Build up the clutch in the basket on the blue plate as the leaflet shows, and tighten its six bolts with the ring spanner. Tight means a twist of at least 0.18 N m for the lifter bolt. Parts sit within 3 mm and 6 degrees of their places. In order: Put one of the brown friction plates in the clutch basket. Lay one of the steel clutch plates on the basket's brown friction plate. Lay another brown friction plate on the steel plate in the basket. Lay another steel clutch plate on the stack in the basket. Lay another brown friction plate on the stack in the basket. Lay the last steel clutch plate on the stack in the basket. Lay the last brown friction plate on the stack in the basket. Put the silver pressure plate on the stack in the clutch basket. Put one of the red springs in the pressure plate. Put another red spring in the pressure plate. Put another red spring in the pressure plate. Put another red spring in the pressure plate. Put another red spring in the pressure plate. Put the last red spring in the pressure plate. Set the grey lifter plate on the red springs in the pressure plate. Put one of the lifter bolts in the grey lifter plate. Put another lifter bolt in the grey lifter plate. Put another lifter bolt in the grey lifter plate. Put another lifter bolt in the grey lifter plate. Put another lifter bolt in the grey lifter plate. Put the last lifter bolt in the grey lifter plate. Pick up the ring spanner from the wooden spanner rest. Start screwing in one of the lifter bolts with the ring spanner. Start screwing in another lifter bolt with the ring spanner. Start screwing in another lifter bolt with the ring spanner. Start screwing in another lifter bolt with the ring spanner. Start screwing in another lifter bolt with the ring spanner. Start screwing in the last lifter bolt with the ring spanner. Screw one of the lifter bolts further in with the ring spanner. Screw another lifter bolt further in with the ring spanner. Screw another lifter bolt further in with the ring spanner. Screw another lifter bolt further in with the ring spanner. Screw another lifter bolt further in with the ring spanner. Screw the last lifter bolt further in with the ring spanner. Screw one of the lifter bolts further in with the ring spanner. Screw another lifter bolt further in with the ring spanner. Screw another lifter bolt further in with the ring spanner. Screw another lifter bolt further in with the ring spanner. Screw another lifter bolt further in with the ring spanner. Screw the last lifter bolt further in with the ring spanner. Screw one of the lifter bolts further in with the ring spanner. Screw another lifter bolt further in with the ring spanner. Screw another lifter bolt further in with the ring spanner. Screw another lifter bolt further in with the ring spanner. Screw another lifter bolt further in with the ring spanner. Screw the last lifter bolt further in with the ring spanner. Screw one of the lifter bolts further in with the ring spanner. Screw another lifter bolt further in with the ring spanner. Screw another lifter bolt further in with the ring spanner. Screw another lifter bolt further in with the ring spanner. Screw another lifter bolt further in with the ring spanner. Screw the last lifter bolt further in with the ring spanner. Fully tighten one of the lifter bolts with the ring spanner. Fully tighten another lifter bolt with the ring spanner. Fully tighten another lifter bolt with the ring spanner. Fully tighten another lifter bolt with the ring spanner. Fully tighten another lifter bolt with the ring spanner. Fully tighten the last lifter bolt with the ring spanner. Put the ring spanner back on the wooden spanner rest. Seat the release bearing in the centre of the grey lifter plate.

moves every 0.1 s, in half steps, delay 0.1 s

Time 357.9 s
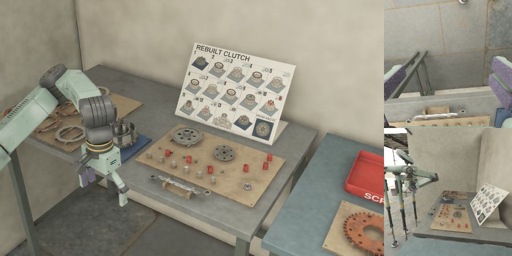C532 R454678456500600500420500560120e410638532

hold
B503498500
B511492500
B523484500
B535476500
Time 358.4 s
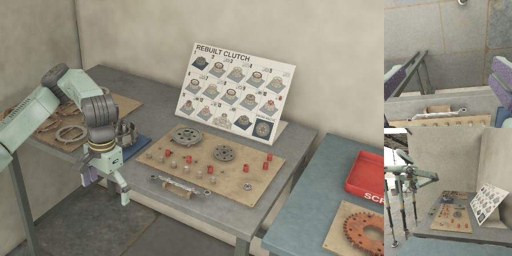C532 R456678457500600500420500560120e411638532

B545470500
B551466500
B553463500
B553463500
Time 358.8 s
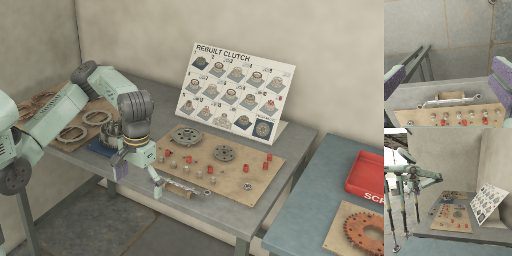C532 R478678464500600500420500560120e431638539

B551465500
B546469499
B538474499
B526482500
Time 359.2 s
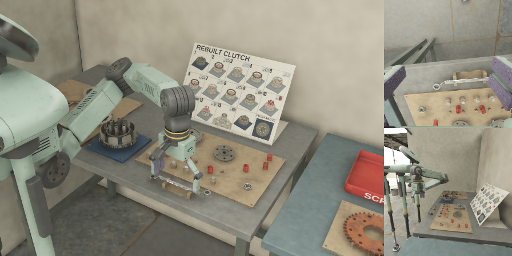C532 R502679472500600500420500560120e455638547

B515489500
hold
hold
hold
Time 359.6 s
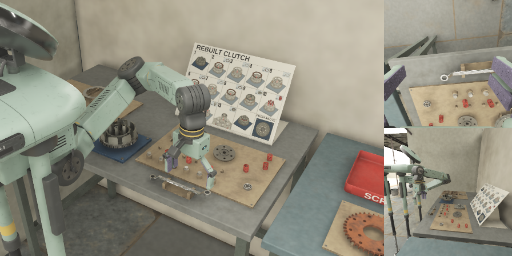C532 R508678474500600500420500560120e464638550

hold
hold
hold
hold
R489500510500494500500
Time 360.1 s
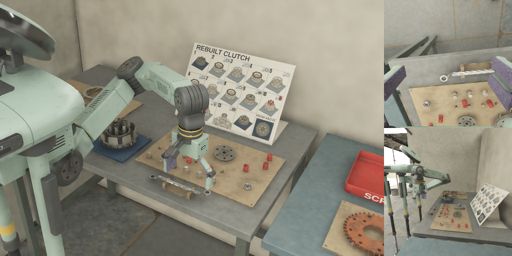C532 R508678474500600500420500560120e464638550

R473500523500488500500
R449500542500476500500
R429500559500468500500
R418500572500460500500
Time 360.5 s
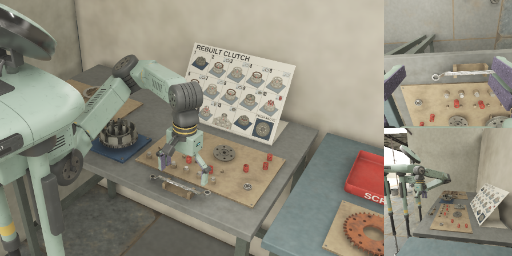C532 R503678478500600500415500553120e458638554

R412500574500458500500
R411500575501458502500
R411500575499458503500
R411500575499458503500
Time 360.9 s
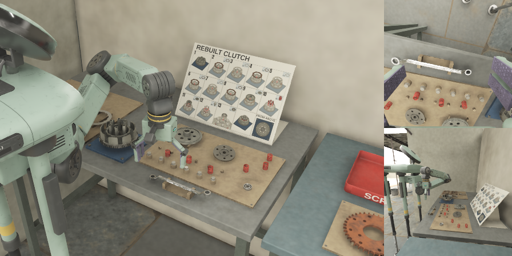C532 R485678493501600500404501527120e434640564

R409500576501456502500e355524516
R409500576501456502500e334508493
R409500576501456502500e318496470
R411498575501458502500e321498450
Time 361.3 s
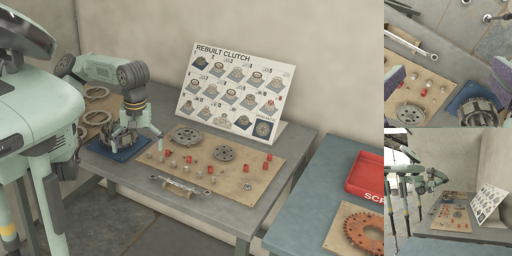C532 R467678508501600500400501496120e404645568

R409498576499458503500e322494425
R409500576499458503500e329492404
R411500575501458502500e349492391
R412500574501458502500e375500389
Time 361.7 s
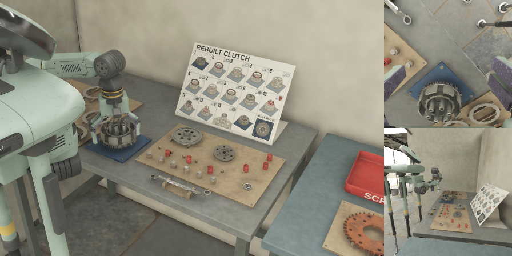C532 R448678524501600499406500467120e367645554

R411498577501458502500e396496385
R410500578501456502500e411490379
R409500576501456502500e431488387
R409500576501456502500e448498408
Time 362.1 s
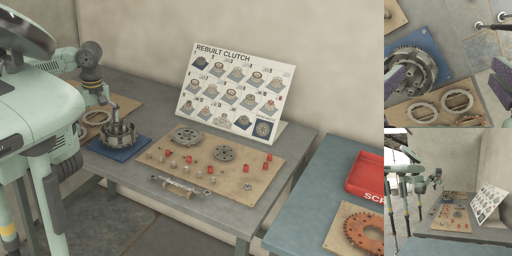C532 R430678539501600499420500440120e344645531

R411498577503458501500e464486413
R411502577503454501500e475486425
R408506579501446502500e482488439
R413514576501436502500
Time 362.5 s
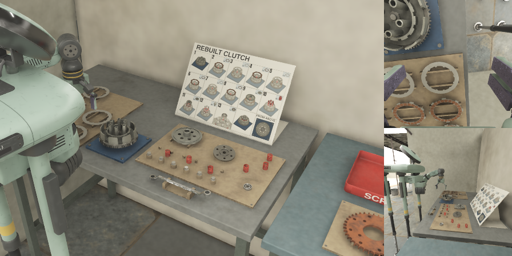C532 R411679555501600499443500418120e336643512

R413520576501426502500
R411522577504420503500
R411524577504420503500e497500490
R414524573501420502500e498504501
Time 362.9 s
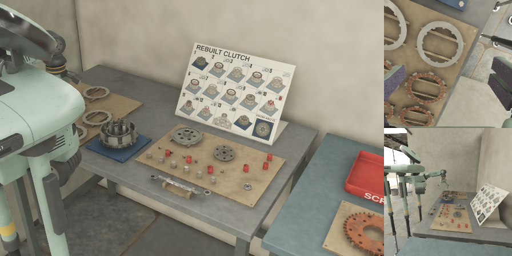C532 R391683572501600500495500400120e334642505

R418524572501424502500
R427520564501434502500
R439522556503444501500
R456532541503458501500
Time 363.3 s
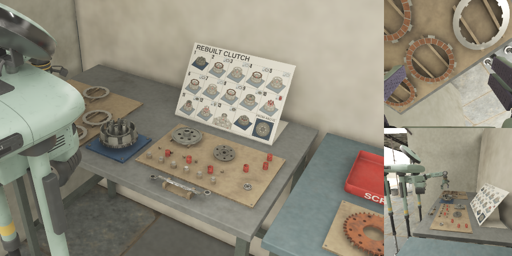C532 R377687583501600499540499408120e334642506

R474542524501474502500
R489536513501488502500
R496526506
hold
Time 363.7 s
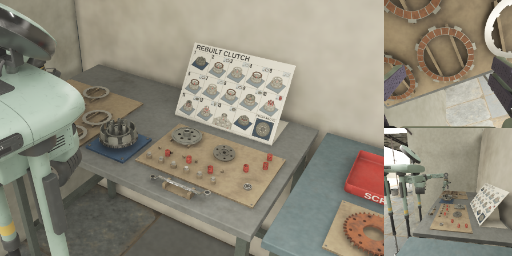C532 R370694589500600499559499419120e333645508

hold
R502500499
hold
R500502500
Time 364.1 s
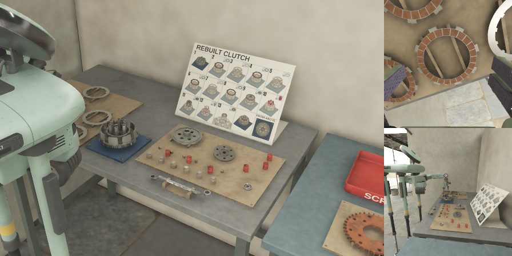C532 R370695590500600500559500419120e333645508

R497512499500498500500
R495522498
R496534497
R497538499
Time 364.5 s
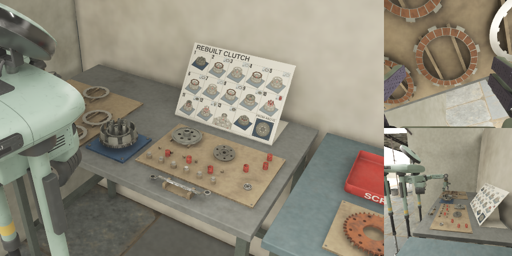C532 R370698589500600500559500420120e333646507

R500532500
R500520500
R500508500
hold
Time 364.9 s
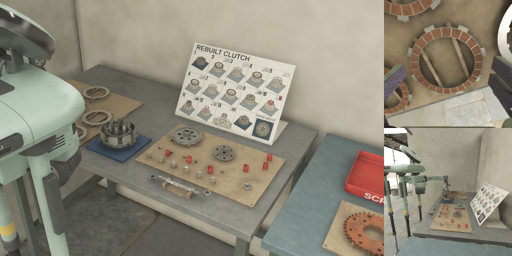C532 R369704589500600500560500420120e332649507

hold
R500510500504500503500
R501518497507500505500
R501520497507500505500
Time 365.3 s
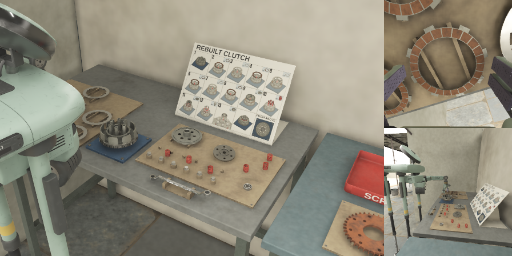C532 R369706589498600502560503420120e331650506

R500518500
R499514503
R497508504
R498504501495500496500
